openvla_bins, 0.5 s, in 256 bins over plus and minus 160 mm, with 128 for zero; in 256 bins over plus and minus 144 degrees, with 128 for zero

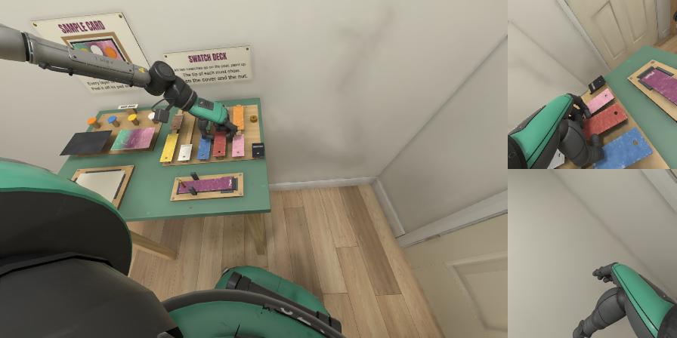R 283 -239 128, -47 -68 55, 86 -49 13, 96, tips 15 -12 123, 21 106 124, 4 106 125, -13 107 122, -28 104 102. L -104 -96 580, 7 56 83, -100 7 4, 18, tips 17 -23 107, 17 -70 108, 6 -44 69, -10 -40 61, -21 -40 56. Base. Head 23 47. Camera 1245, -6 -56 -82

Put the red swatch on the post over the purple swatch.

128 128 128 128 128 128 255 128 128 128 128 128 128 128 128 128 128 128 128 128 128 128 123 146 85 129 142 150 9 128 128 128 128 128 128 128 128 125 128 128 126 128 127 127 128 128 128 128 128
